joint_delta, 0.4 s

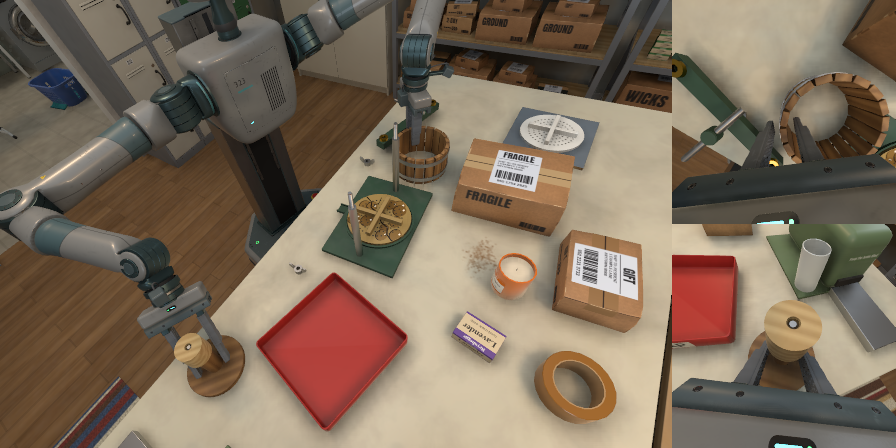R joints 97 83 -103 113 -123 58 -125, 626 -565 34, 62 -16 -77, -25 -97 0, 52. L joints 123 45 -125 120 105 -71 122, 518 247 58, 0 0 -100, 84 -54 0, 36. Torso joints 607. Base. Camera 1027 -435 731, -52 34 -78, 68 71 -14

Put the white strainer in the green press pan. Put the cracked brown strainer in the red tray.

R554550556595554611485512 L566505535469567428436506 B500500500
